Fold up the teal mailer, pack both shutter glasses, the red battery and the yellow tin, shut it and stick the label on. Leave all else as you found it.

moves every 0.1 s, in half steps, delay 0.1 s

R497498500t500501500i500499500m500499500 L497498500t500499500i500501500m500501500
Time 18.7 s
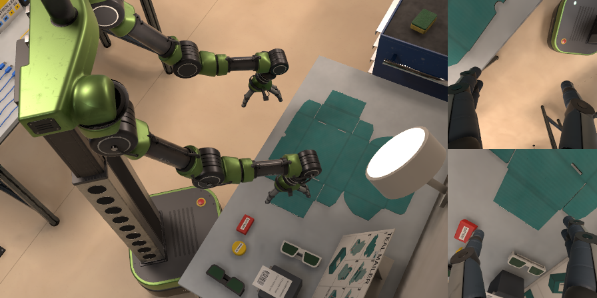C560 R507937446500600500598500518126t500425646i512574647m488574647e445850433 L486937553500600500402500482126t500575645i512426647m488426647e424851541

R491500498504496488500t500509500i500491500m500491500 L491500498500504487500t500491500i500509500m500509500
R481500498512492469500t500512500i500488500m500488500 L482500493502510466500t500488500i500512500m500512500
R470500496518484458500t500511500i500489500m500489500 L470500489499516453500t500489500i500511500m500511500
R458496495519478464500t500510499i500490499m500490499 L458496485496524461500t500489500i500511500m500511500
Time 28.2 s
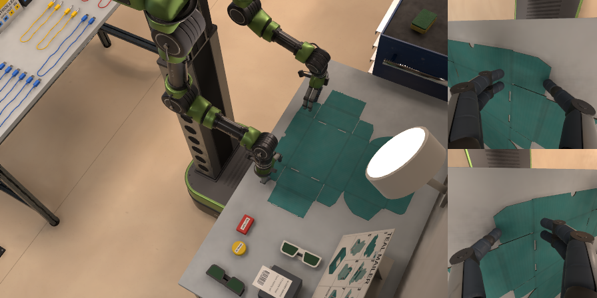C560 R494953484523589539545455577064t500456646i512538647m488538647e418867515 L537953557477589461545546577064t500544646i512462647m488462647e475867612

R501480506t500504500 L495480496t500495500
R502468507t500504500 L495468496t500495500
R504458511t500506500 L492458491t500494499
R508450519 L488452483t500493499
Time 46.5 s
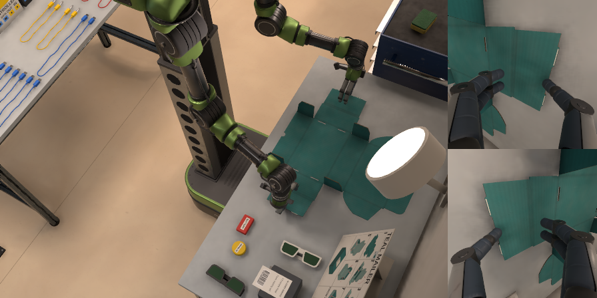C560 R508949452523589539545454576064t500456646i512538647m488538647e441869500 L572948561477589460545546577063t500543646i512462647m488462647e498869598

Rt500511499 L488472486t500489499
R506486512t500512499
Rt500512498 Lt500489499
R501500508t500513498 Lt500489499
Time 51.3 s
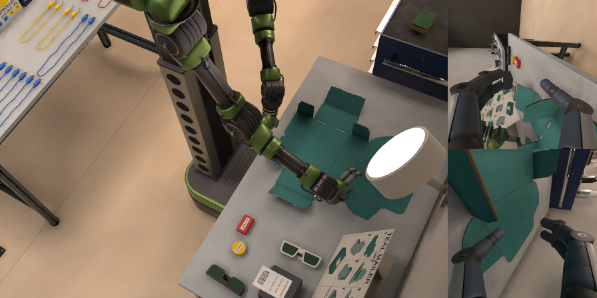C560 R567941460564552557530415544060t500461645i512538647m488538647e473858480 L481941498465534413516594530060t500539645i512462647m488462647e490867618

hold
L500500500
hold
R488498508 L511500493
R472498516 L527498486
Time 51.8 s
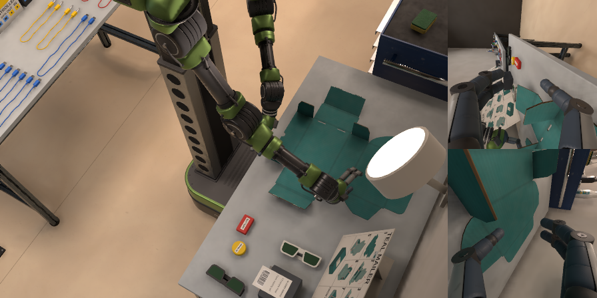C560 R567941461564552557530415544060t500461645i512538647m488538647e472858480 L481941497465534413516594530060t500539645i512462647m488462647e489868618

R464498523 L533498481
R468498518 L528498484
R475490516502498501500 L523490487
R478480515502496501500 L524478489
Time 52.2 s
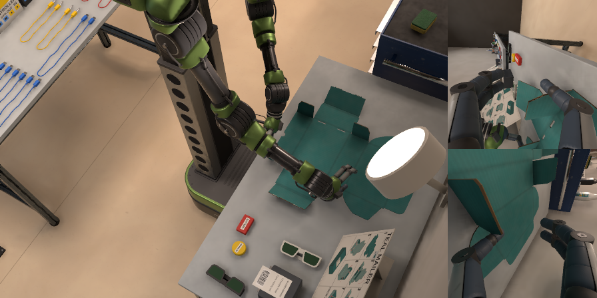C560 R562941464564552557530415544060t500461645i512538647m488538647e466862484 L486941494465534413516594530059t500539645i512462647m488462647e489868614

R473472517504494501500 L528468487
R468470521506492502500 L535464485
R464472523506492502500 L538466482t500502500
R463476524506494502500t500499500 L542470480
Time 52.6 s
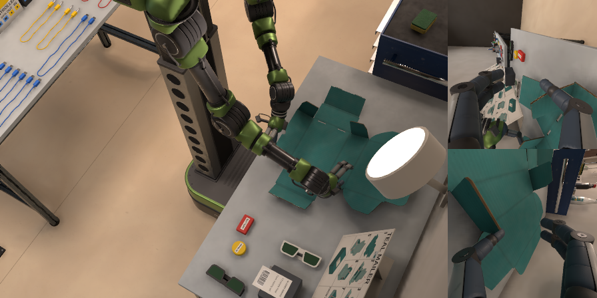C560 R558936466562551560528414543059t500462645i512538647m488538647e462864487 L491936492465534413516594531058t500537645i512462647m488462647e488868613

R460480524505494504500 L544474477
R460482524506494505500 L547478476
R460486524506494505500t500498500 L548484475t500504501
R463490524507494503500t500497500 L548492475t500505501
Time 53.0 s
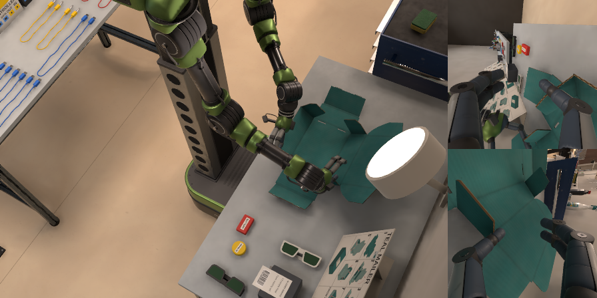C560 R552932470559550563528414543058t500463645i512538647m488538647e457866490 L498932488465534413516594531057t500536645i512462647m488462647e488869609

R464494523506494502500 L548498475t500506501
R464498523506494502500 L547504476
R464500523t500496501 L547508476t500508501
R464502523506496502500t500495501 L544514477
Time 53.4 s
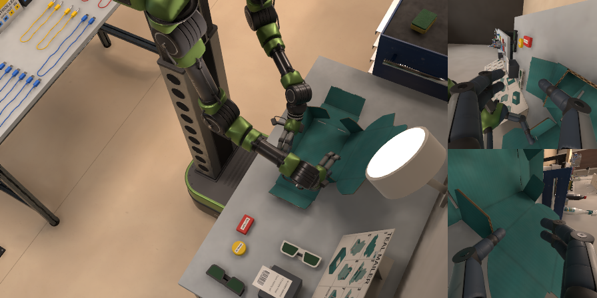C560 R547931473556549566527413542057t500463645i512538647m488538647e453867493 L507931484465534413516594530056t500536646i512462647m488462647e490869603

R465506521506496502500t500494501 L528506487t500509500
R469506519506494502500t500494500 L503492500t500509500
R471508518t500493500 L472476519t500509500
R469510519505496504500 L448462530
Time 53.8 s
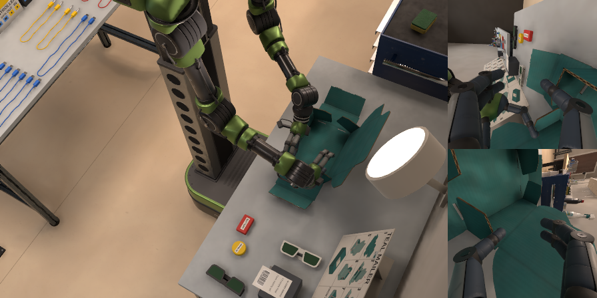C560 R542931476554548569526412540057t500463645i512538647m488538647e450868495 L509930483465534413516594531062t500541646i512462647m488462647e491869601

R469512519503496502500t500492500 L449450544
R471512518504496501500 L471442556t500502500
R476512514504496501500t500492500 L501448562499498507500t500499500
R484512510t500492500 L524466560499492517500t500495500
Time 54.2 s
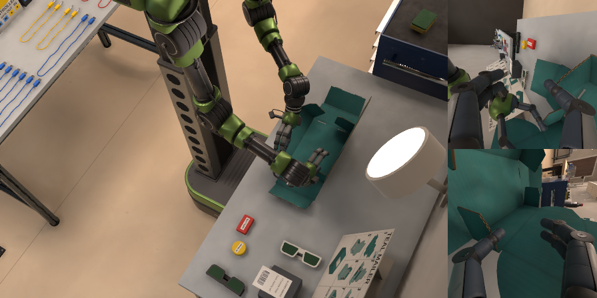C560 R538932478552547571526412540059t500462645i512538647m488538647e447868496 L503922491465534413516594531066t500545646i512462647m488462647e486868612

R491508505 L538486556498486529500t500494500
R495506503 L541502551497480536500
L544512548498478542500
Rt500492501 L542516547498476544500
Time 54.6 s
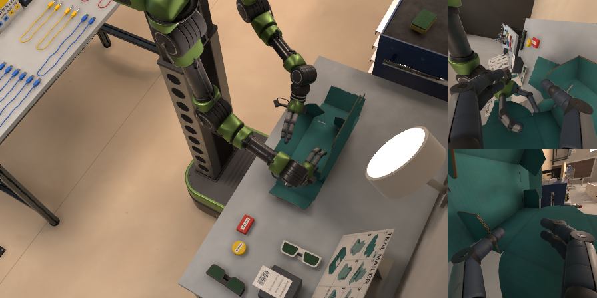C560 R537933479551547572526412539059t500461645i512538647m488538647e447868497 L509920499468528410498595531060t500540646i512462647m488462647e483868614

L542518547498476544500
L541516548499476543500
L541518548499476543500
L542516547499476543500
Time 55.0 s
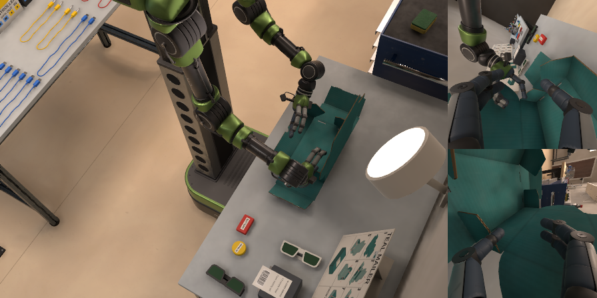C560 R536933479551547572527412539060t500461646i512538647m488538647e447868497 L518923508476520405466590527060t500539646i512462647m488462647e479868612

L542518547499476543500
L542516547499476543500
L542516547499476543500
Rt500492500 L541514545499476543500
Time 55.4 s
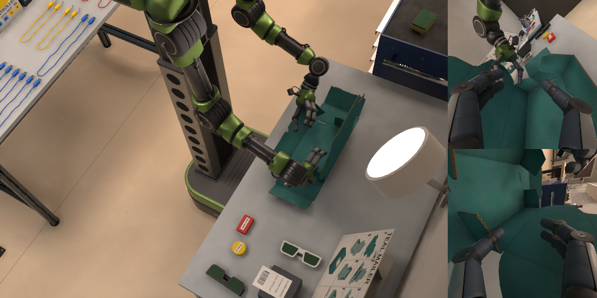C560 R536933479551547572527412539060t500461646i512538647m488538647e447868497 L526926516485514402441578520060t500539646i512462647m488462647e479868609

L537514547499476543500
L531512548499478543500
L525512548498478544500
L524510547498476544500
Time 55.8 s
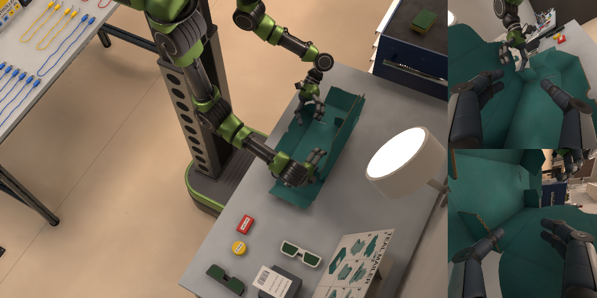C560 R536933479551547572527412539060t500461646i512538647m488538647e447868497 L531928523494512401423563512060t500539646i512462647m488462647e479868606

L524510547499476543500
L524510547499476543500
L524510547499476543500
L524510547499476543500
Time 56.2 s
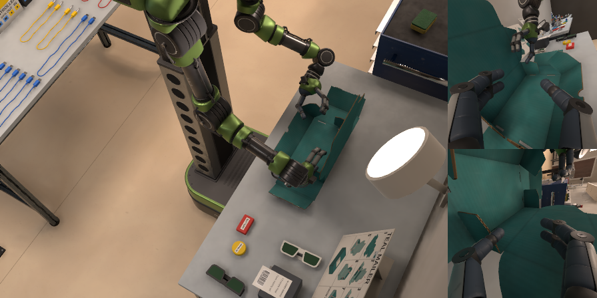C560 R536933479551547572527412539060t500461646i512538647m488538647e447868497 L536930532507511401407538498060t500539646i512462647m488462647e480868603

Rt500492499 L518508538498482534500
L511504522
L504502508499496507500
Rt500493500
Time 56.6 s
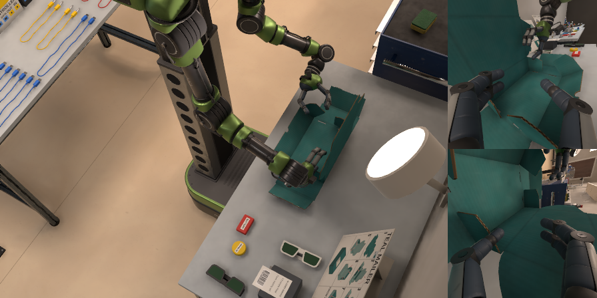C560 R536933479551547572527412539060t500461645i512538647m488538647e447868497 L539931536513512402403523490060t500539646i512462647m488462647e481869602

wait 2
Rt500493501 L500506500t500495500i500505500m500505500
L500512500t500488500i500512500m500512500
L500516500t500488500i500512500m500512500
L503518500t500487500i500512500m500512500
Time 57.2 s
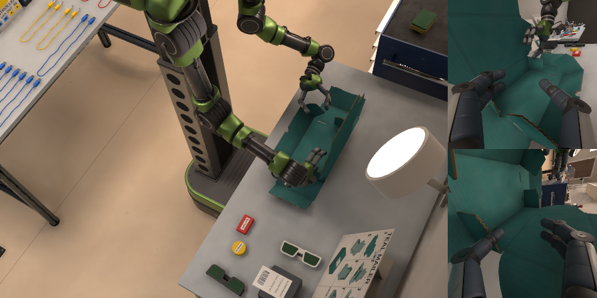C560 R536933479551547572527412539060t500461645i512538647m488538647e447868497 L539932536513512402403523490046t500532646i512469647m488469647e482869602

L503518500t500494499i500504500m500504500
L503518500t500491498i500506499m500506499
L500518500t500496500i500503500m500503500
L503518500t500496500i500505500m500505500
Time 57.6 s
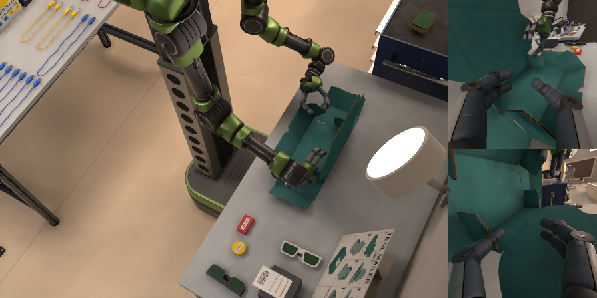C560 R536933479551547572527412539060t500461645i512538647m488538647e447868497 L540936536513512402403524490027t500521645i512477646m488477646e485869601

Rt500493501 L512518494t500499500i500501500m500501500
L523518487t500489496i500509498m500509498
L531510481t500499500i500502500m500502500
L536502477t500495499i500505499m500505499
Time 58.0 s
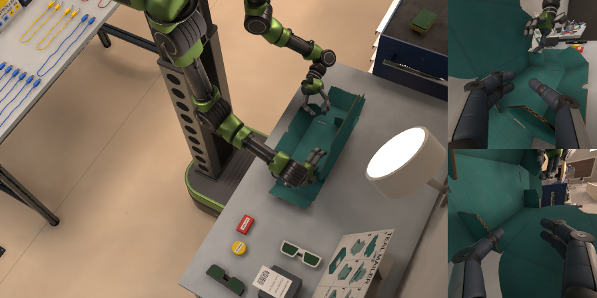C560 R536933479551547572527412539060t500461646i512538647m488538647e447868497 L542939535513512402403524490015t500515644i512483646m488483646e491869601

L537498476t500505502i500498501m500498501
Rt500493500 L538500474t500505502
L538504474500498500500t500506502
L538508474t500504501
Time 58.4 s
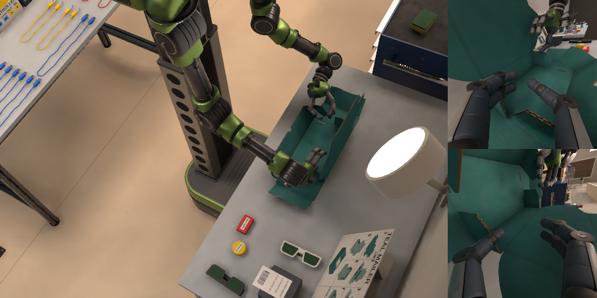C560 R536933479551547572527412539060t500461646i512538647m488538647e447868497 L549939531513513402403523490019t500519645i512483646m488483646e497869599

L539510477
L536514477
L527516483
L517518488
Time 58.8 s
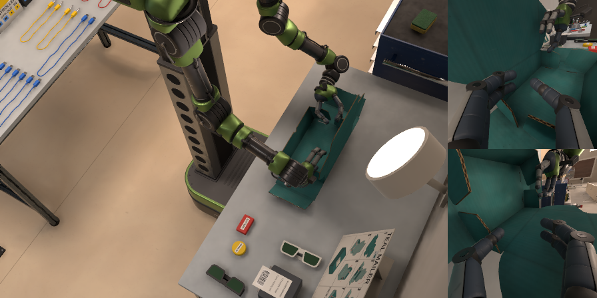C560 R536933479551547572527412539060t500461646i512538647m488538647e447868497 L555940527514514402403522490022t500521646i512482646m488482646e506868597

L508514493t500499500
hold
hold
Rt500493499
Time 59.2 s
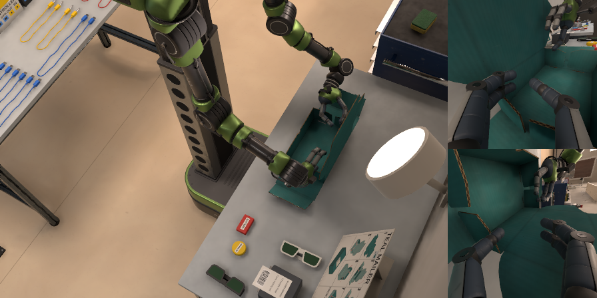C560 R536933479551547572527412539059t500461646i512538647m488538647e447868497 L558941525514514402403522490020t500520646i512482646m488483646e509867596

hold
Lt500500499
hold
R502498501
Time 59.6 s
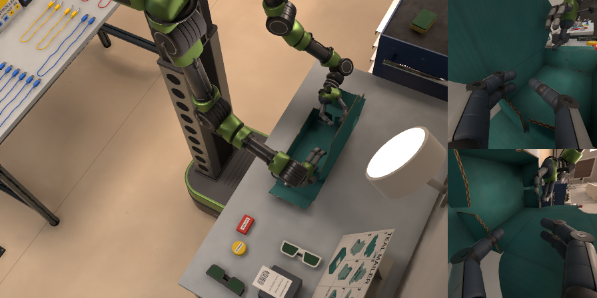C560 R536933479551547572527412539060t500461645i512538647m488538647e447868497 L558941525514514402403523490019t500519645i512482646m488483646e509867596

R503484505 Lt500501500
R498470499497498500500t500494501 Lm500498501
R477468474485496506500
R457474445473494512500t500503501
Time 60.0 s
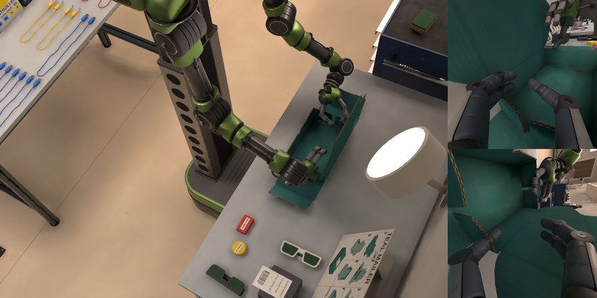C560 R536929478550549571527413541066t500454645i512538647m488538647e446868497 L558941525514514402403523490020t500519645i512482646m488481647e509867596

R441482427465492515500t500506500 Lt500501501m500501500
R437486419461492517500
R435486418458492518500 Lt500501501
R442488425462494516500 Lt500501500m500502499
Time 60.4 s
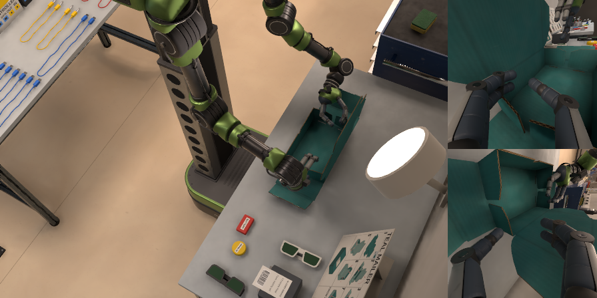C560 R525927465542568560532427560061t500460645i512538647m488538647e443869499 L558941525514514402403523490021t500519646i512482646m488480647e509867596

R460492450476496511500t500501500 Lm500503499
Lt500501500
hold
Lm500503499
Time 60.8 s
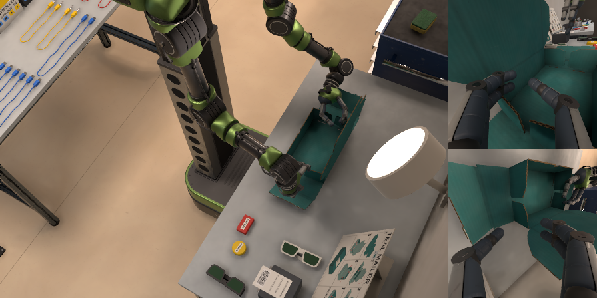C560 R520926458537576553535435568060t500461646i512538647m488538647e442869499 L558941525514514402403523490021t500519646i512482646m488481647e509867596

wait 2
Rt500497501i500503501m500503501 Lm500503500
Rt500487502i500513502m500513502
Rt500478502i500524502m500524502
Rt500473500i500526500m500526500
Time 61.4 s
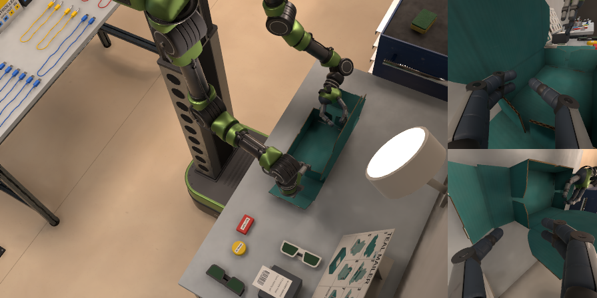C560 R520926459537576553535436568068t500457647i512541648m488541648e442869499 L558941525514514402403523490020t500519646i512482646m488482647e509867596

Rt500476498i500524498m500524498
hold
Ri500508498m500508498
Lt500501499
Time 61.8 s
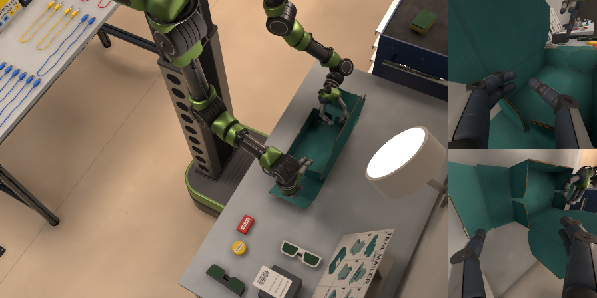C560 R520926459537576553535436568126t500426646i512572647m488572647e442869499 L558941525514514402403523490020t500519646i512482646m488482647e509867596

Rt500501500i500500499m500500499
R492500491493500502500t500510500i500491500m500491500
R485504478485500506500t500512500i500488500m500488500 Lt500501500
R475506467478502508500t500511500i500488500m500488500
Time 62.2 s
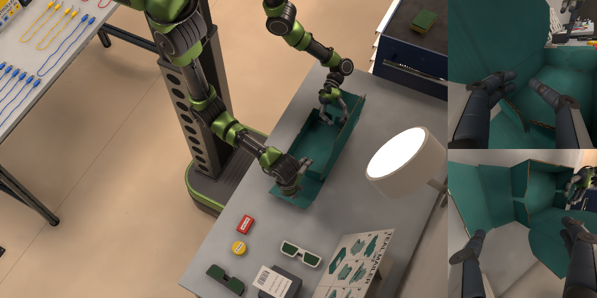C560 R519926457536578551536438570115t500433646i512565647m488565647e442869500 L558941525514514402403523490020t500519645i512482646m488482647e509867596

R473508463477502510500t500510499i500489499m500489499 Lt500501501
R472508462476502511500t500510500i500489500m500489500 Lm500502499
R473510460476502511500t500511500i500488500m500488500
R473510460476502511500t500511500i500488499m500488499
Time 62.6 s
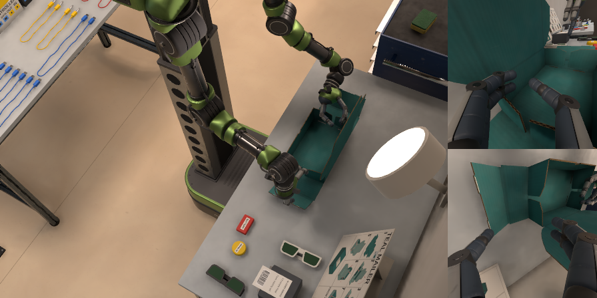C560 R515928450532587539540451577089t500446646i512552647m488552647e441869501 L558941525514514402403523490020t500520646i512482646m488483646e509867596

R473510460476502511500t500511497i500488494m500488494
R474512462476502511500t500511493i500488489m500488489 Lm500501500
R476516466476502511500t500512487i500487486m500487486
R478520467478502511500t500511488i500495494m500495494
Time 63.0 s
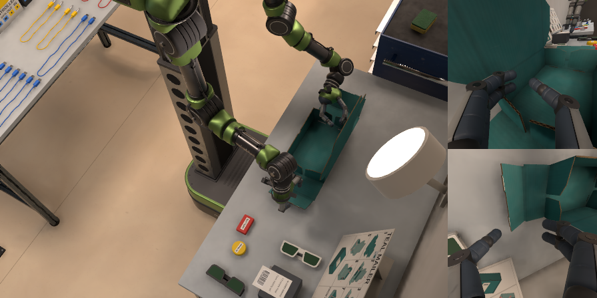C560 R510930444527592528543463582061t500458641i512537639m488537639e440869501 L558941525514514402403523490020t500520646i512482646m488483646e509867596

R481520467478504511500t500507498i500497500m500497500 Lt500499500
R481522467478504511500t500502495i500498497m500498497 Lm500501500
R481520467478502511500t500504499i500497498m500497498
R481522467480502512500t500497499i500502499m500502499 Lt500501500
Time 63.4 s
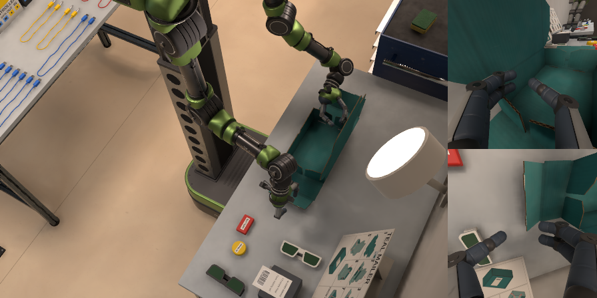C560 R507934438521597515547476585047t500467633i512531633m488531633e440869502 L558941525514514402403523490019t500518646i512482646m488482647e509867596

R481522467480502512500t500501499i500501499m500501499
R482522468478504511500t500508496i500494498m500494498
R482522468478502511500t500502497i500498498m500498498
R486526476483502509500t500504498i500497499m500497499 Lm500501500
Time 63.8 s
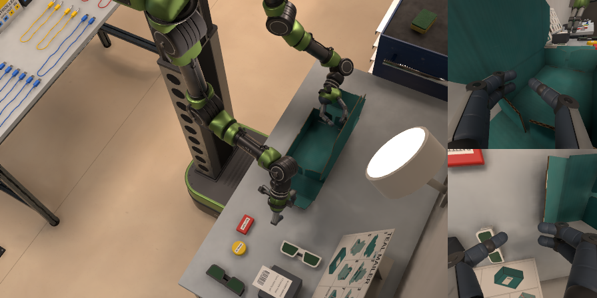C560 R503938431513599502549491587039t500472630i512528631m488528631e440869501 L558941525514514402403523490020t500519646i512482646m488482647e509867596

R490532487t500496500i500502499m500502499 Lt500501500
R497538498495502503500
R499540502496500502500
R500540503i500501500m500501500 Lt500502500
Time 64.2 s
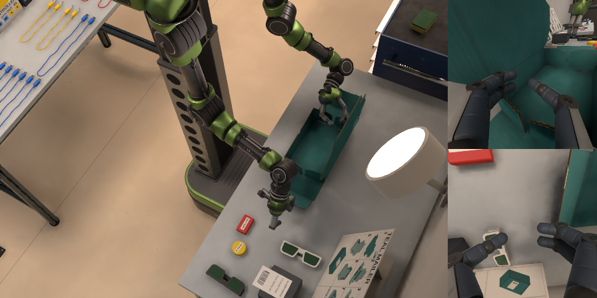C560 R502944429510599497550497587044t500469630i512530630m488530630e441869500 L558941525514514402403523490020t500519645i512482646m488482647e509867596

R500540503497500500500
R499540502
R500540503497500500500 Lt500501500
R500540503
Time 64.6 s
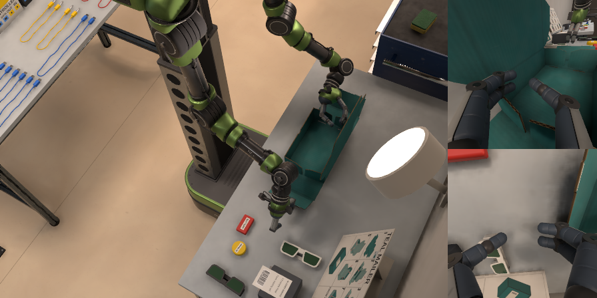C560 R502951429510599496550498587045t500468630i512530630m488530630e443869499 L558941525514514402403523490021t500520645i512482646m488482647e509867596

R500538503496500502500
R499530502
hold
hold
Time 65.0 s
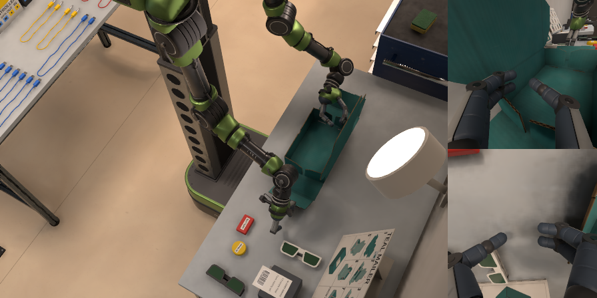C560 R502957429509599495550500587045t500468630i512530630m488530630e444868498 L558941525514514402403523490021t500520645i512482646m488482647e509867596

R500500500
hold
Lt500500501m500501499
R502498504504500498500
R508496512513500493500
R515494522523498487500
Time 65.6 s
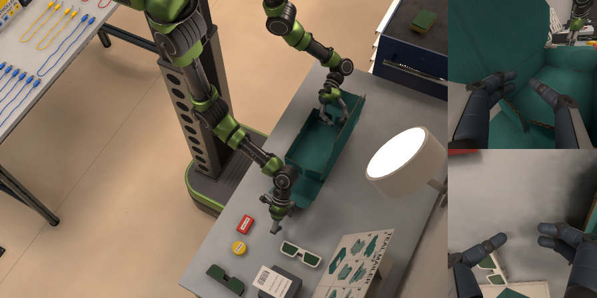C560 R502957430510599496550499587045t500468630i512530630m488530630e444868498 L558941525514514402403523490020t500519646i512482646m488482646e509867596

R519490531527498486500 Lt500500499
R521488537523498487500
R525488546519498489500 Lm500502500
R530488552515498491500m500502501
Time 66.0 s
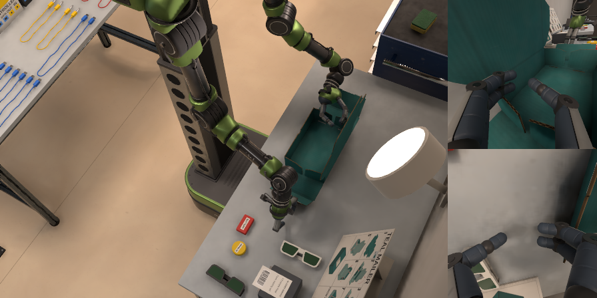C560 R506955436518598511548482586044t500468630i512530630m488529630e443869498 L558941525514514402403523490019t500518645i512482646m488482646e509867596

R533484557513498493500m500502501
R534480560513498493500m500502501 Lt500502500m500502500
R533474562513498493500m500502500
R532468559512498494500
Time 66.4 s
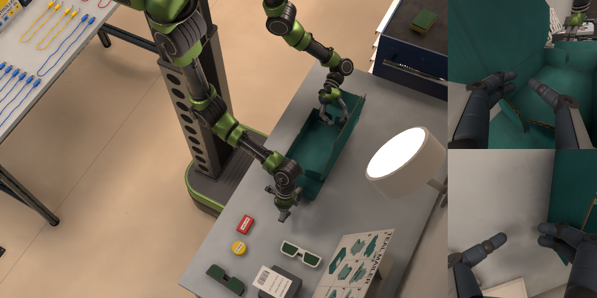C560 R512952446523596519546473584045t500468630i512530630m488531631e442869500 L558941525514514402403523490020t500519645i512482646m488482646e509867596

R531464558511498493500 Lm500502500
R533462557509498495500
R532464559
R534466560504500498500 Lt500501501
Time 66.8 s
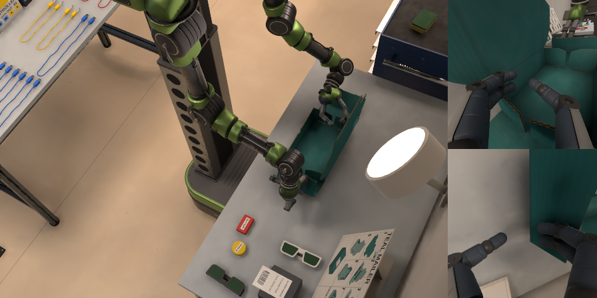C560 R518946455525594524544467583045t500468630i512529630m488531631e441869502 L558941525514514402403523490020t500519645i512482646m488482647e509867596

R534470563i500502501m500499500
R536474564498500499500m500499500
R537480566494500501500
R537488566492500501500i500501500
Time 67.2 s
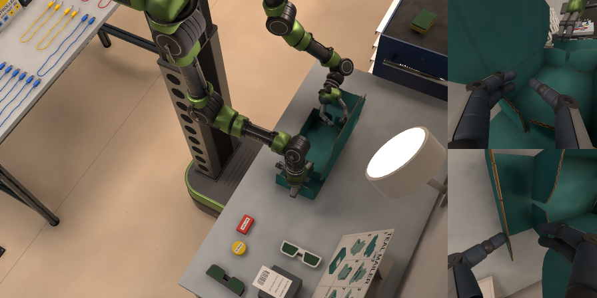C560 R524941466526594523544468583046t500468630i512531631m488531631e440869503 L558941525514514402403523490021t500520646i512482646m488482647e509867596

R539496567490502500500
R536506564487502500500t500501500
R532518559482502503500i500499500 Lt500500499
R524532547475504508500
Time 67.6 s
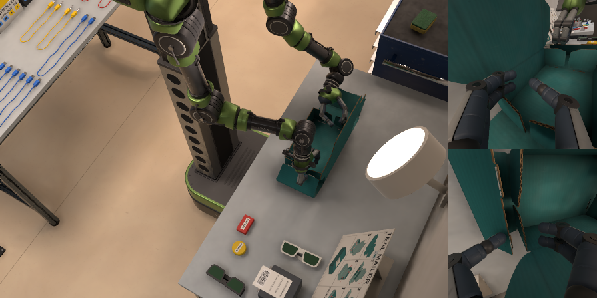C560 R530942476525596515546475585046t500467630i512531631m488531631e442869503 L558941525514514402403523490020t500520646i512482646m488482647e509867596

R515542530472504513500
R506550512470506515500t500502500
R495550496477504513500t500501500
R490546487485502509500t500500499
